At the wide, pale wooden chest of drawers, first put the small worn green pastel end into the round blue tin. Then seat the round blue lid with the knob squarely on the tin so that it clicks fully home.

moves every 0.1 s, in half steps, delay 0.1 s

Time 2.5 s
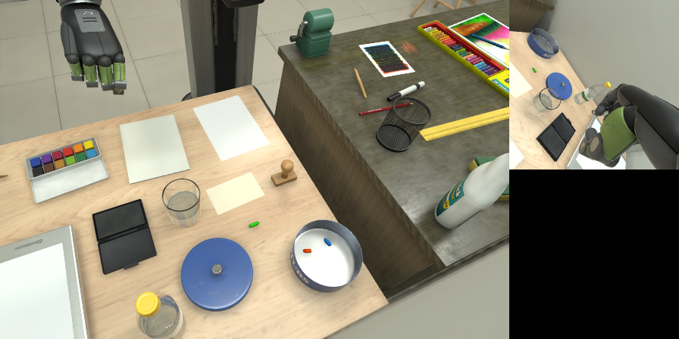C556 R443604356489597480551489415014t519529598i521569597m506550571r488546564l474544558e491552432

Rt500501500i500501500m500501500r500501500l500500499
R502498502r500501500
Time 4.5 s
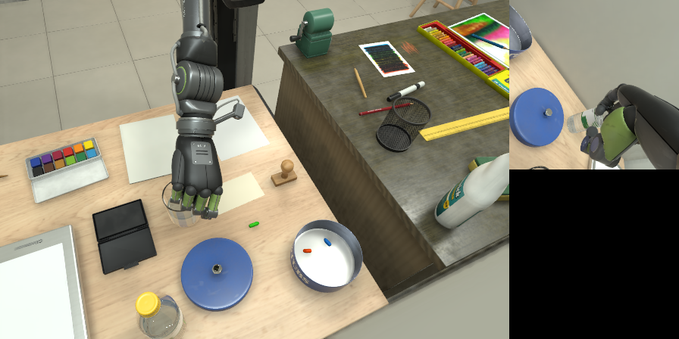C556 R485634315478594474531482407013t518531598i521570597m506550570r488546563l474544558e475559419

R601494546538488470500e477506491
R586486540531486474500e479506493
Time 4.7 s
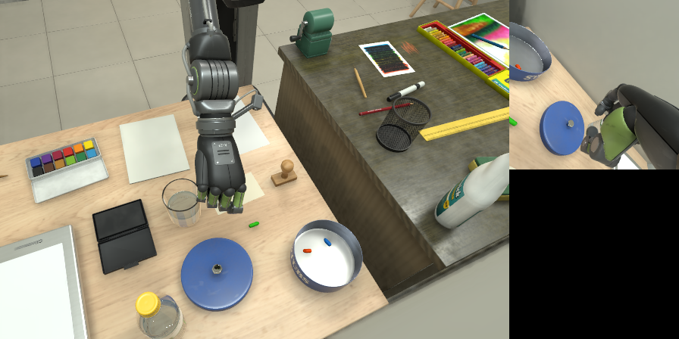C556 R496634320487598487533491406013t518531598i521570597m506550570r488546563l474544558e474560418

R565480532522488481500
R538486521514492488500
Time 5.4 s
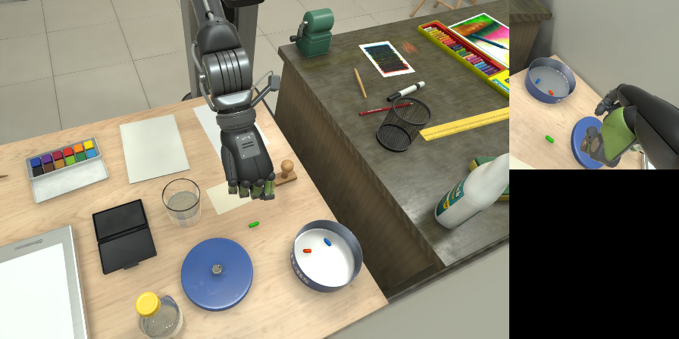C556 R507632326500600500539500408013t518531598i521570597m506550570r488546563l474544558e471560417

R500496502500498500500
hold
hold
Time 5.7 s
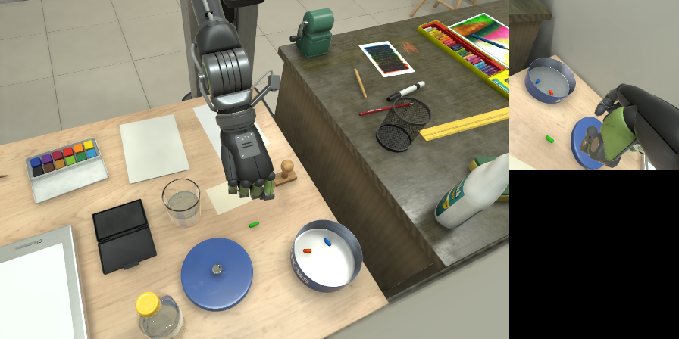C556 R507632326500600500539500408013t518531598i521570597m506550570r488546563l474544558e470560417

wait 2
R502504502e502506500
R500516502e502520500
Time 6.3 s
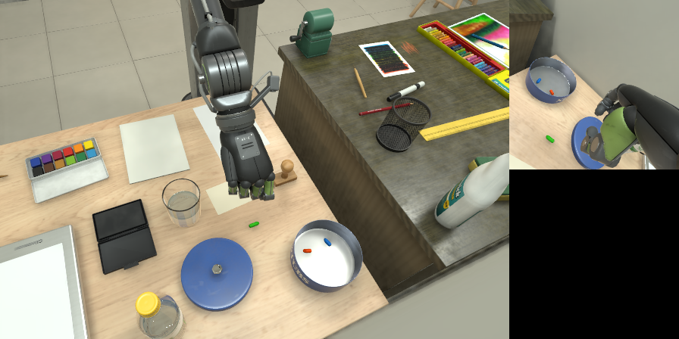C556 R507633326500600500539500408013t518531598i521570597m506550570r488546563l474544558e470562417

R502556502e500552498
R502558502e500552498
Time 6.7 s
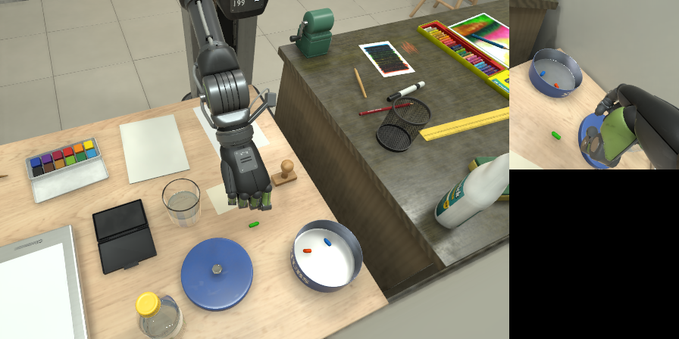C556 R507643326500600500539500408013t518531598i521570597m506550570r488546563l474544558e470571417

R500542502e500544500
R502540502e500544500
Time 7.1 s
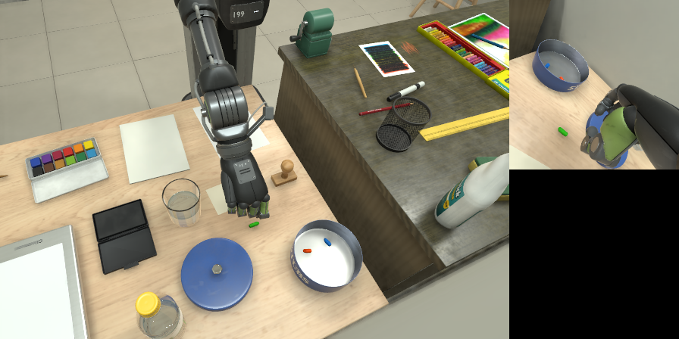C556 R507652326500600500539500408013t518531598i521570597m506550570r488546563l474544558e470579417

R500542502e500544500
R500540502e500544500
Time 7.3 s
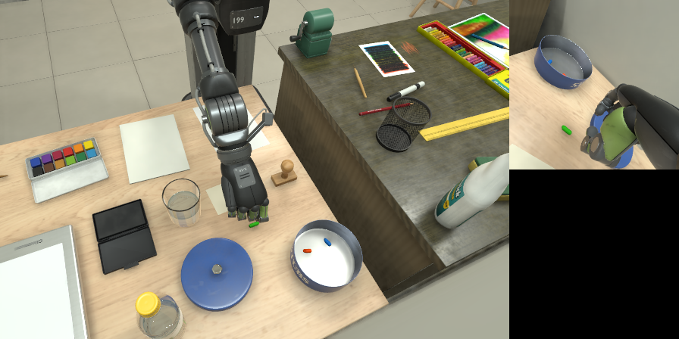C556 R507656326500600500539500408013t518531598i521570597m506550570r488546563l474544558e470583417

R500542502e500544500
R500538502e500544502
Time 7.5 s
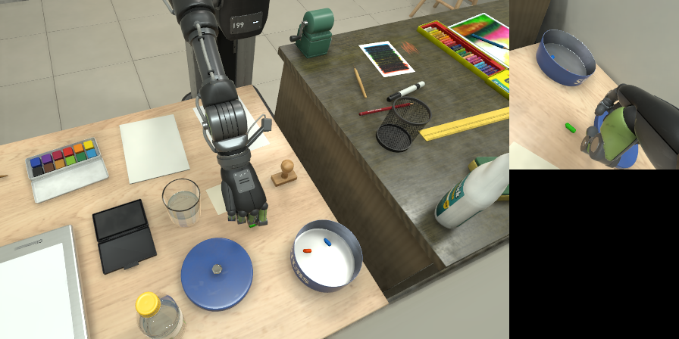C556 R507660326500600500539500408013t518531598i521570597m506550570r488546563l474544558e470588417

R502528502e498538504
hold
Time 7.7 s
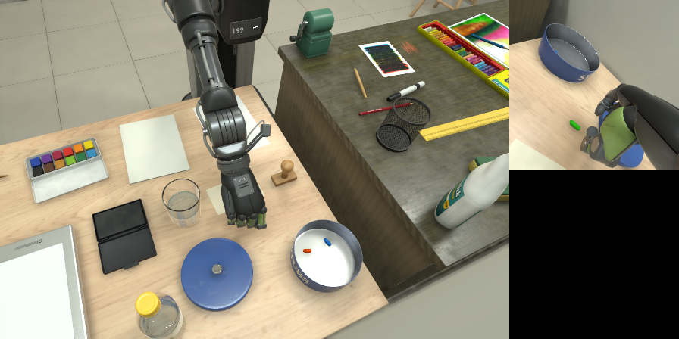C556 R507664326500600500539500408013t518531598i521570597m506550570r488546563l474544558e470592417

hold
hold
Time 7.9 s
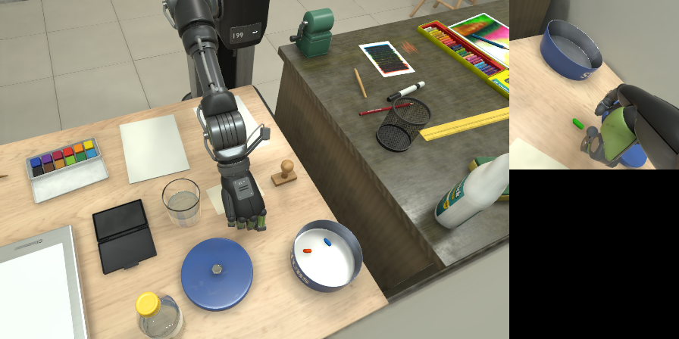C556 R507666326500600500539500408013t518531598i521570597m506550570r488546563l474544558e470595417

hold
hold
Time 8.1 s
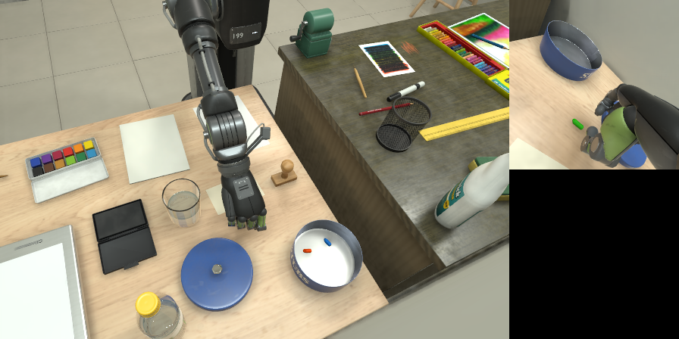C556 R507666326500600500539500408013t518531598i521570597m506550570r488546563l474544558e470594417

hold
R506518497
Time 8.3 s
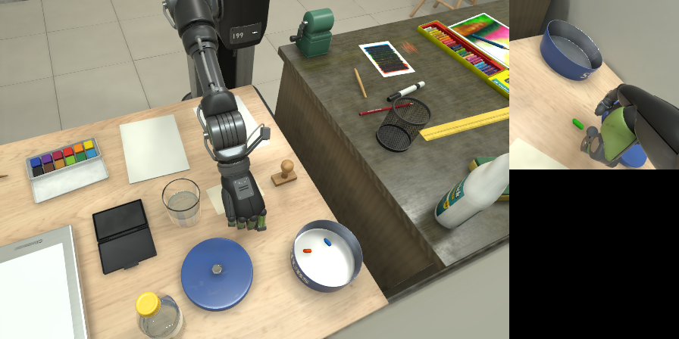C556 R507666326500600500539500408013t518531598i521570597m506550570r488546563l474544558e470595417

R511538493
R511546493
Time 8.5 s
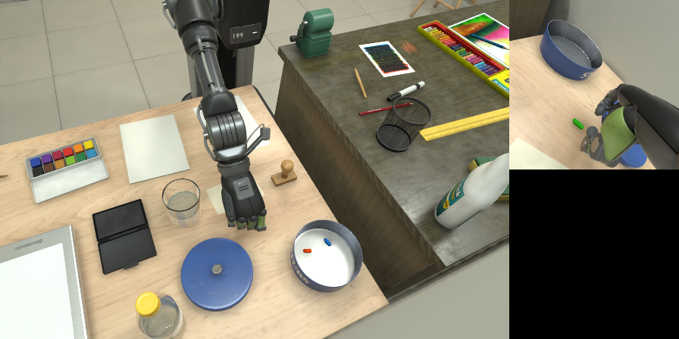C556 R507666326500600500539500408013t518531598i521570597m506550570r488546563l474544558e470595417

R506534497
R502522500
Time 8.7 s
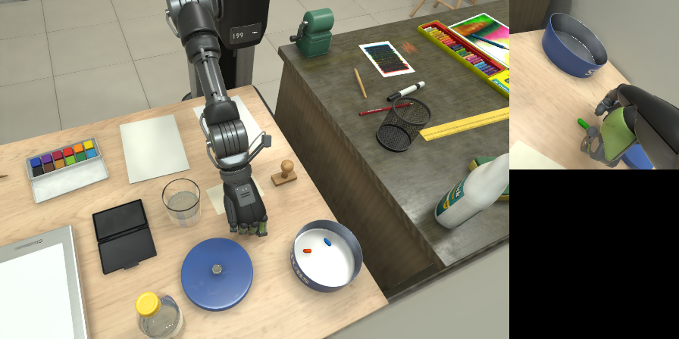C556 R508672325500600501539501408013t518531598i521570597m506550570r488546563l474544558e472599415

R502520502
R500520502
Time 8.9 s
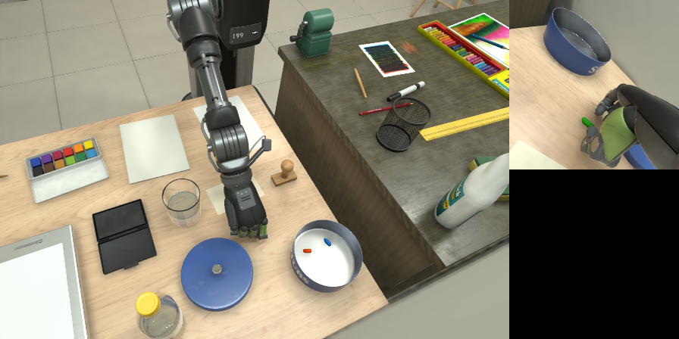C556 R509674325500600500539500408013t518531598i521570597m506550570r488546563l474544558e472600415

R502520502
hold
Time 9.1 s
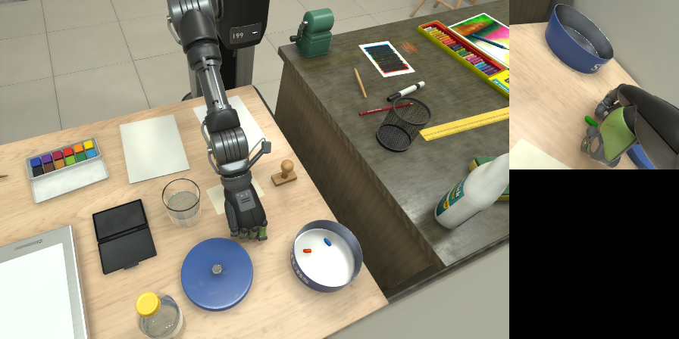C556 R509676324500600500539500408013t518531598i521570597m506550570r488546563l474544558e472601414

R500508502
hold
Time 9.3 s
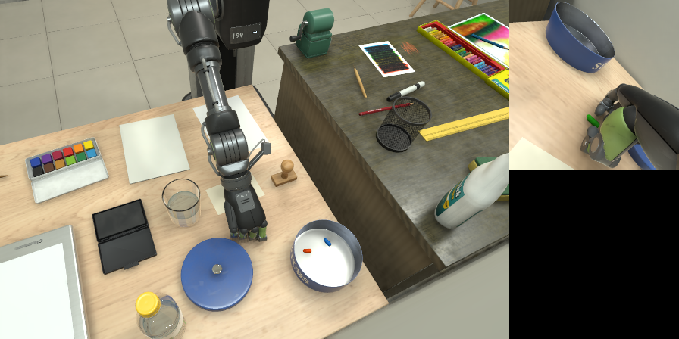C556 R509677325500600500539500408012t518531597i521570597m506550570r488546563l474544558e472601414

hold
Rt500504501i500496500
hold
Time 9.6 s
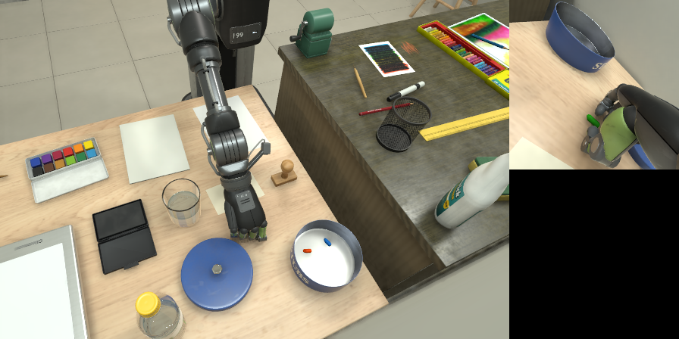C556 R509677325500600500539500408012t518531597i521570597m506550570r488546563l474544558e472601414

Ri500496500
Ri501495500
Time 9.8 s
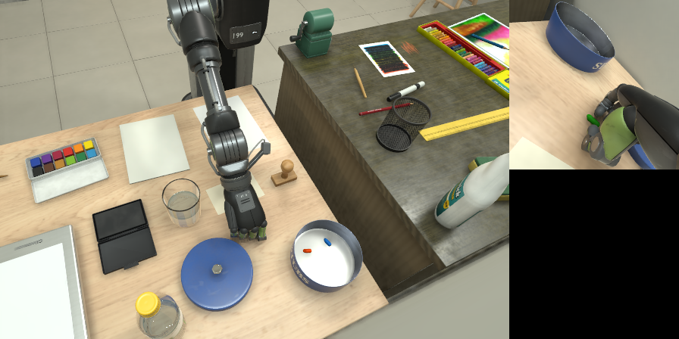C556 R509677325500600500539500408008t518534597i521567597m506550570r488546563l474544558e472601414

Rt500502501i501495499
Ri501495499
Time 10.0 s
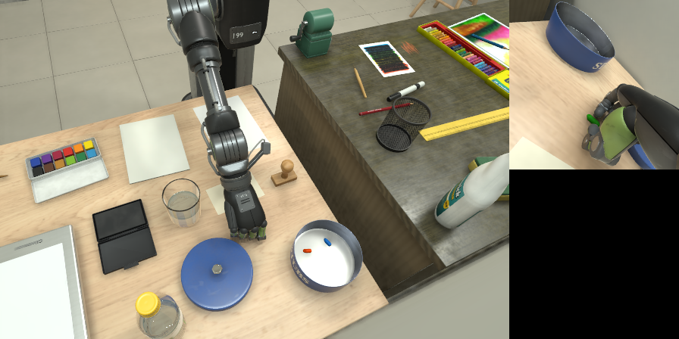C556 R509677325500600500539500408006t518535597i521565597m506550570r488546563l474544558e472601414

Rt500502501i501495499
Rt500502501i501495499
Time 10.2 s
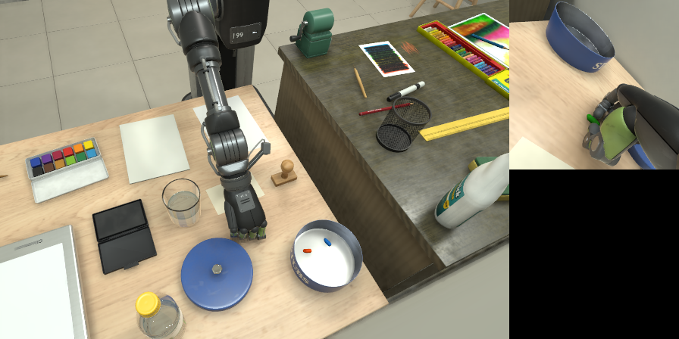C556 R509677325500600500539500408004t519536596i522562596m506550570r488546563l474544558e472601414

Rt500502501i501495499
Rt500502501
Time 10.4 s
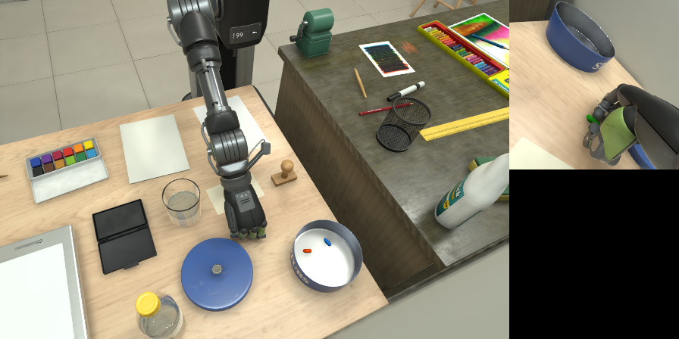C556 R509677325500600500539500408001t519537596i522559596m506550570r488546563l474544558e472601414

Rt500499500i500499499l500500499
Rt500502499i500497498m500500498r500500498l500500498
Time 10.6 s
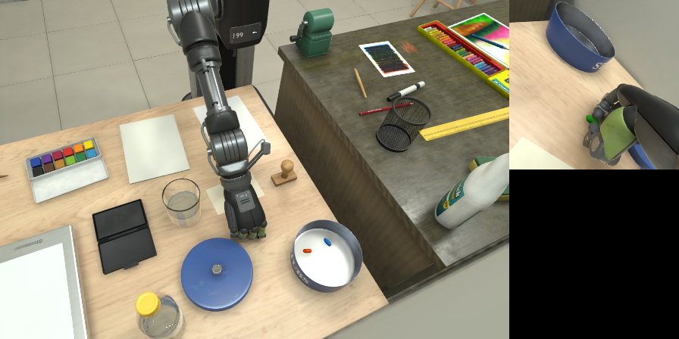C556 R509677325500600500539500408001t519537596i523558596m506550570r488546563l474544558e472601414

Rt501504498i501495497m500500497
Rr500500498l501500498
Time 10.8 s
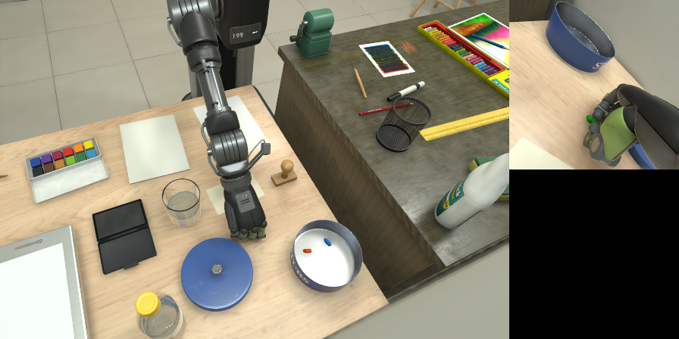C556 R509677324500600500539500408001t519537596i522558596m506550570r488546562l474544557e472601414

Rt501505499i501495497m500500497r500500498l501500498
Ri500495497r500500498
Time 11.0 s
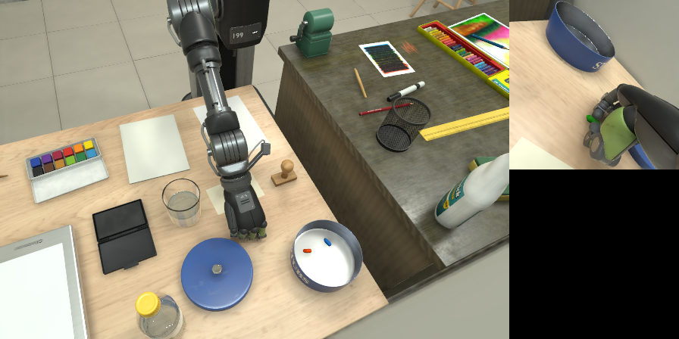C556 R509677324500600500539500408000t519537595i523558596m506550568r488546561l474544556e472601414

Rm500500497r500500498l500500498
Rr500500498l500500498
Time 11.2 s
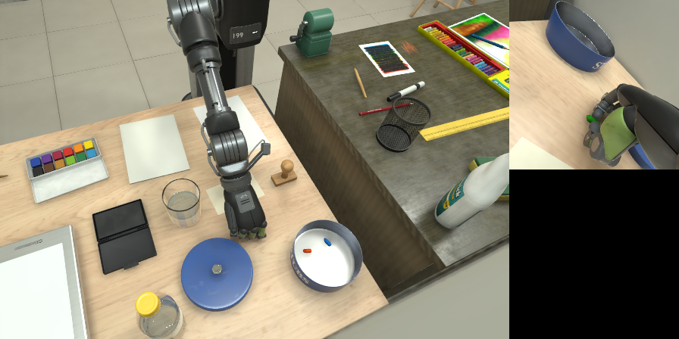C556 R509677324500600500539500408000t519537595i523558596m506550566r488546560l475544555e472602414

hold
Rm500500498r500500498l500500498
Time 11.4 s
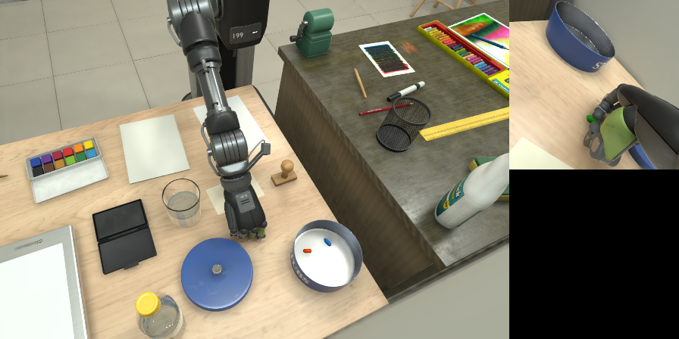C556 R509677324500600500539500408000t519537595i522558596m506550565r488546559l475544553e472601414

R502498502
R502490502
R500482502m500500498r500500498l500501499
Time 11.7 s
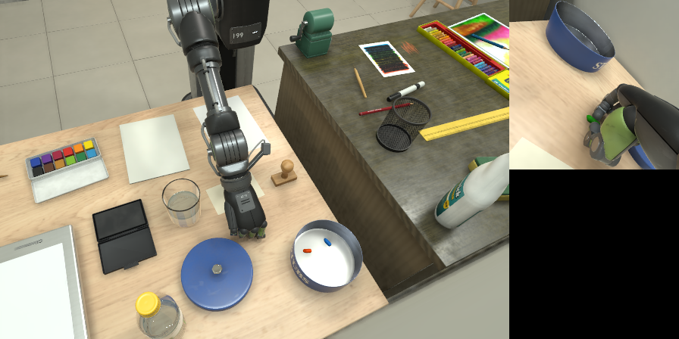C556 R509677324500600500539500408000t519537596i522558596m506550563r488546558l475544552e472601414

R500472502498502500500
R500448502497504496500
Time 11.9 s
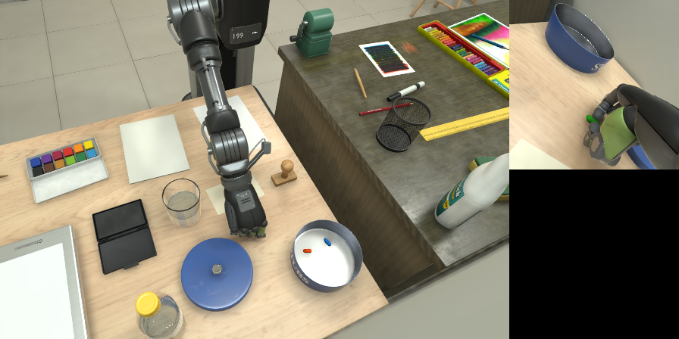C556 R509675324500600500539500408000t519537596i522558596m506550562r488546557l475544552e472601414

R504422500493508491500
R519412492488512486500
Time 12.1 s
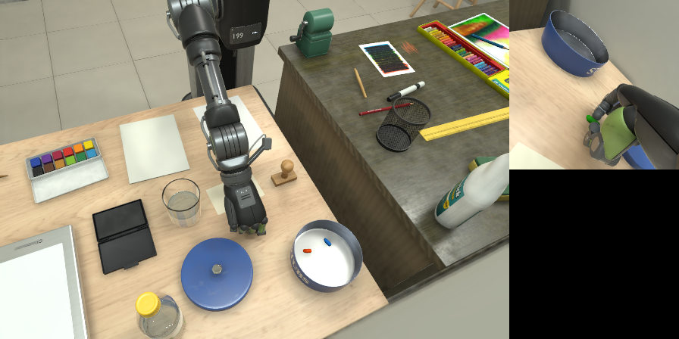C556 R509671324502600499538498408000t519537596i522558596m506550562r488546556l475545552e472599415

R542422483484518482500
R570452470481522478500
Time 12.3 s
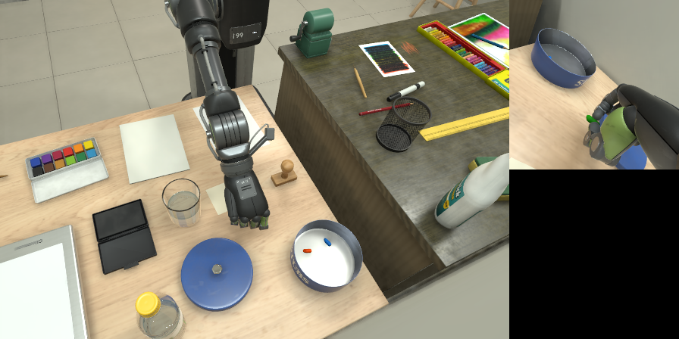C556 R511662323506600494534493406000t519537596i522558596m506550562r488546556l475545552e471594418

R587478462479524475500
R596498457479524473500
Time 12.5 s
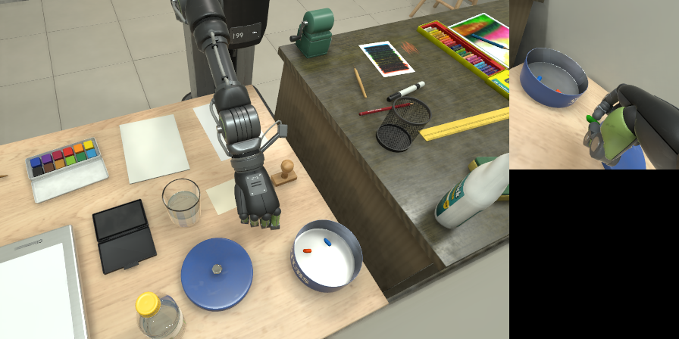C556 R518658320513598488525485405000t519537596i522558596m506550562r488546556l475545552e475594419

R598500455477526473500
R596500455477526473500
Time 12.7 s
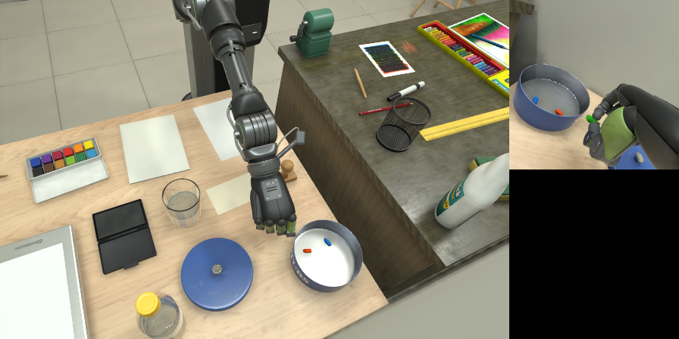C556 R527658315520596480516477404000t519537596i522558596m506550562r488546556l475545552e482598418

R591500461477524475500
R569500476484514482500
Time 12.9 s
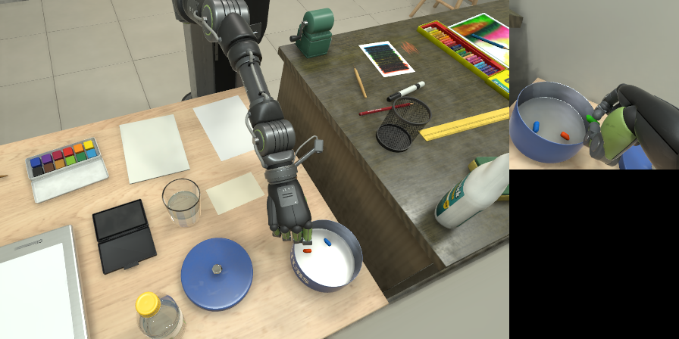C556 R535658311526592471505469405000t519537596i522558596m506550562r488546556l475545552e490606418

R539500493491506491500
hold
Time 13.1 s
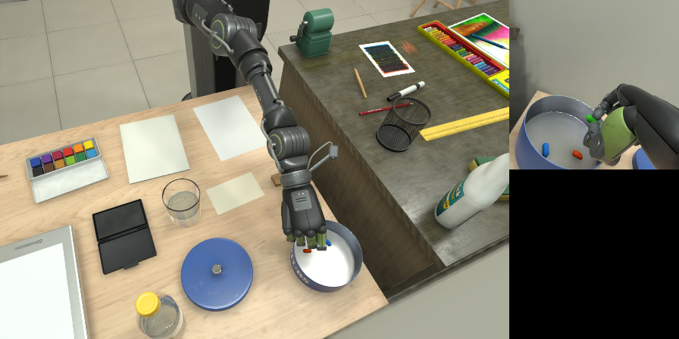C556 R542658308529589466500465406000t519537596i522558596m506550562r488546556l475545552e494615418

hold
R500500500498500500500
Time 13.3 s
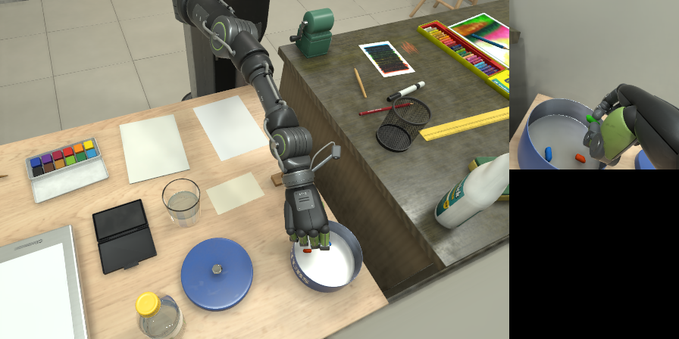C556 R542658308530589465499464407000t519537596i522558596m506550562r488546556l475545552e495617418

hold
hold
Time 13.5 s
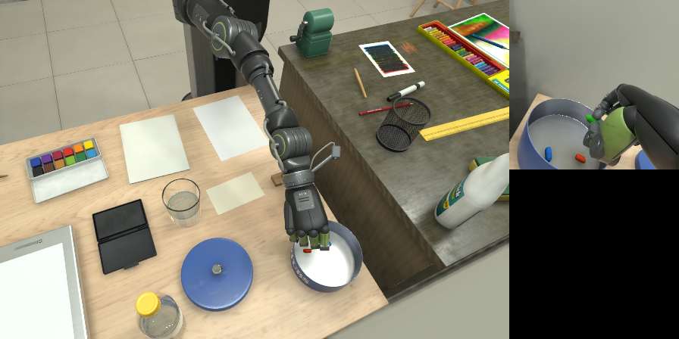C556 R543658308530589465499463407000t519537596i522558596m506550562r488546556l475545552e495617418

R500508502
R500518504
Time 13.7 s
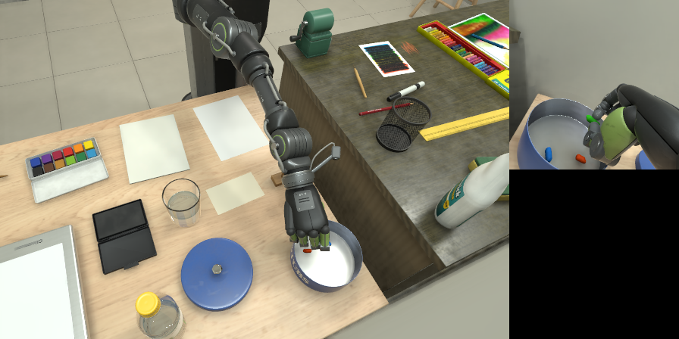C556 R543658308530589465499463407000t519537596i522558596m506550562r488546556l475545552e495617418

R500526504502500500500
R500524502
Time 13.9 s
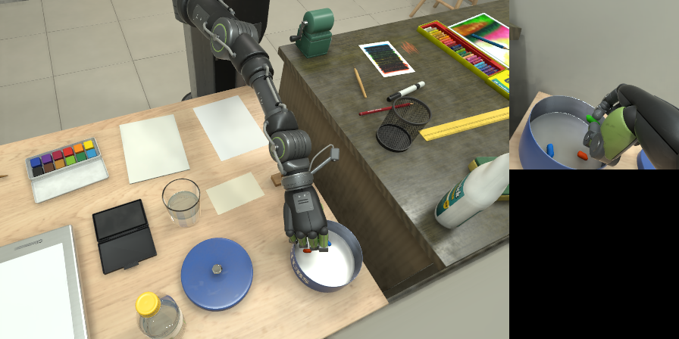C556 R542660308530589465499463407000t519537596i522558596m506550562r488546556l475545552e495618418

R498524502t500504499i501494496r500501499l500501499
R498524502500500502500
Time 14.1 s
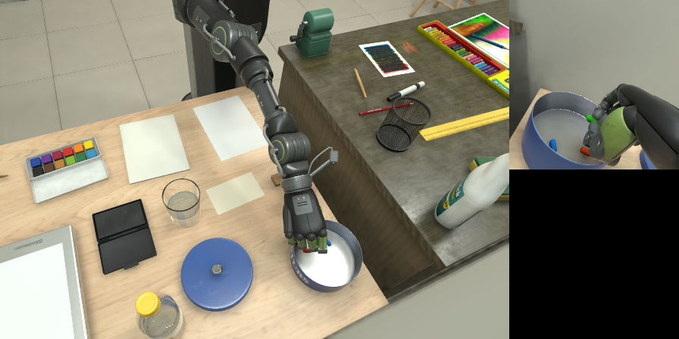C556 R542663308530589466499464407000t519537596i522558596m506550562r488546556l475545552e495619417

R500516504
hold
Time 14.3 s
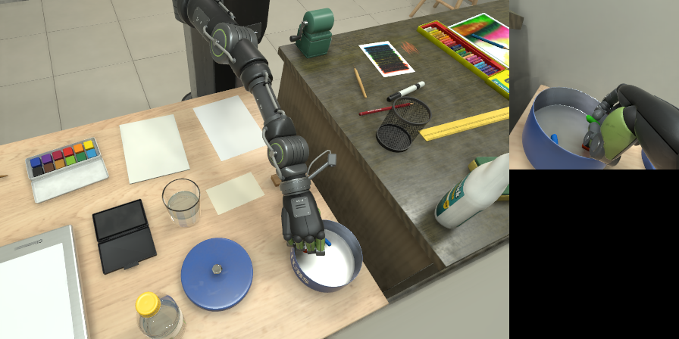C556 R542665308530589465499464407000t519537596i522558596m506550562r488547555l474546551e495621417

hold
R500504502
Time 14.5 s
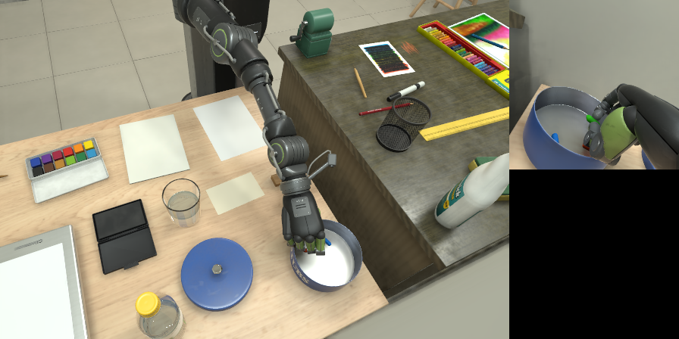C556 R542665308529589465500464407000t519538596i522558596m506550562r488547555l474546551e495621417

hold
Rt500501500i499503502m499500502l501500500
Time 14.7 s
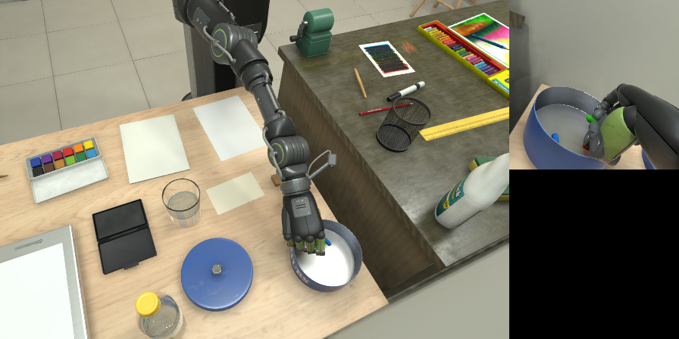C556 R542665308529589466500464407000t519538596i522558596m506550562r488547555l474546551e495621417

Rt500501500
Rt500500499i499503502m499500502
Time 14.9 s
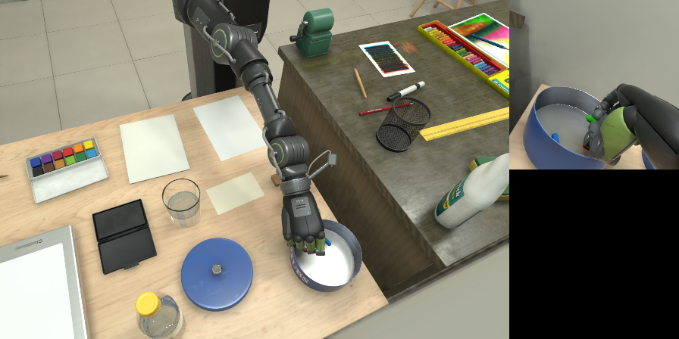C556 R542665308529589466500464407000t519538596i522559597m506550562r488547555l475546551e495621417

Rt500499500i499504502m499500502
Rt500499500m500500502
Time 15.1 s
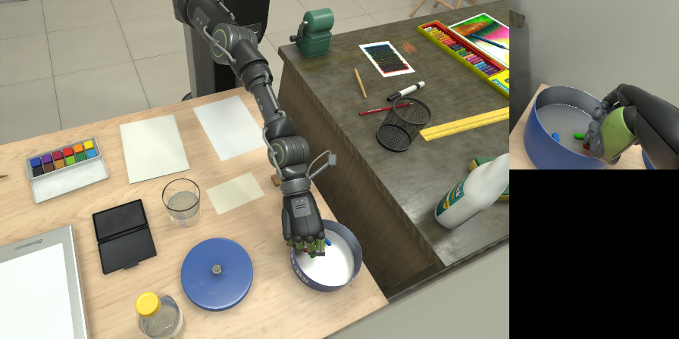C556 R542665308529589466500464407000t519539596i521561599m505550564r488547555l475546551e495621417

Ri499504502m500500502
Ri499504502m500500502
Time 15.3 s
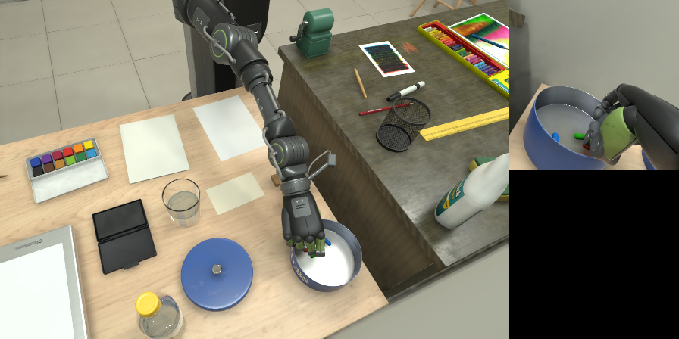C556 R542665308529589466500464407002t519539596i521563600m505550565r488547555l475546551e495621417

Ri500504502m500500502
Ri500504502m500500502
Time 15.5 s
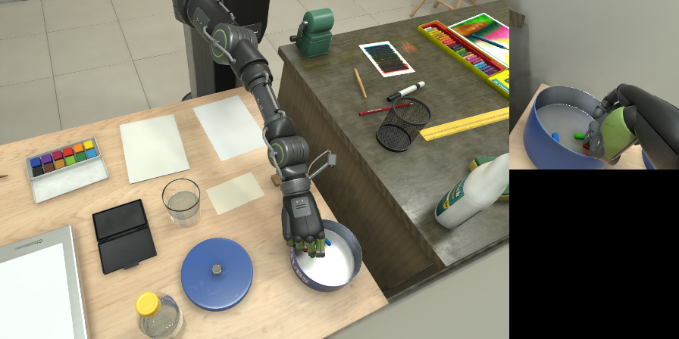C556 R542665308529589466500464407003t519539596i520566601m505550566r488547555l475546551e495621417

Ri501504502m500500503
Ri501504502
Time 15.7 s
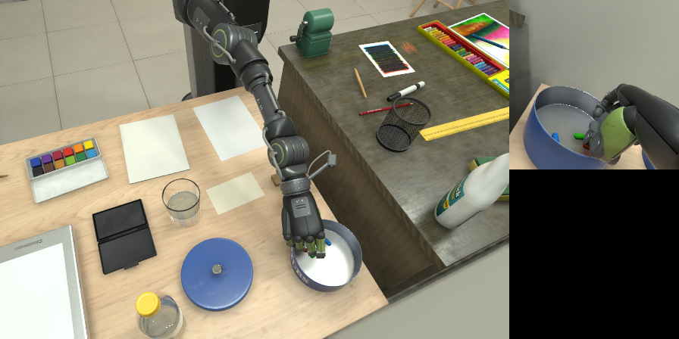C556 R542665308529589466500464407004t519539595i521568602m505550567r488547555l475546551e495621417

Ri501504501m500501503
Ri501504501m500501503
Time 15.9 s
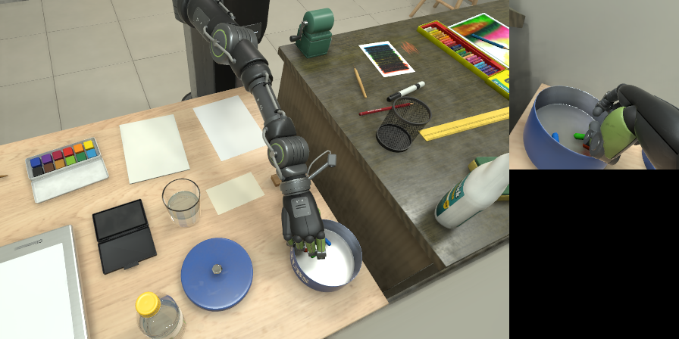C556 R542665308529589466500464407005t519539596i521570603m505550569r488547555l475546551e495621417

R500498502i500514502m500503508
R500480502i500514502m500503508
